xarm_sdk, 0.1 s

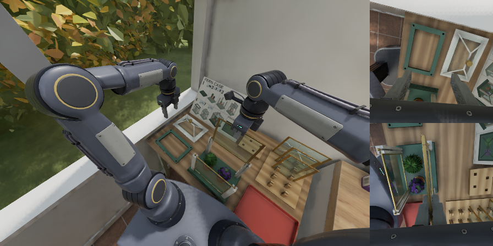R 379 -14 332, -1 -1 -100, 97 -25 0, 4. L 402 318 285, 0 0 -100, 99 -12 0, 68. Base. Camera 40 38 740, 56 30 -77, 48 -88 0
right.set_servo_cartesian([379.2, -14.3, 332.1, -179.8, 0.6, 75.3])
right.set_gripper_position(29)
left.set_servo_cartesian([402.3, 318.4, 285.0, 179.8, 0.1, 83.2])
left.set_gripper_position(529)
base.move(0.0, 0.0, 0.0)

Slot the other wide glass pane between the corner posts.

right.set_servo_cartesian([378.9, -14.3, 325.0, -179.8, 0.6, 75.4])
right.set_gripper_position(0)
left.set_servo_cartesian([402.3, 318.6, 284.9, 179.8, 0.0, 83.2])
base.move(0.0, 0.1, 0.0)
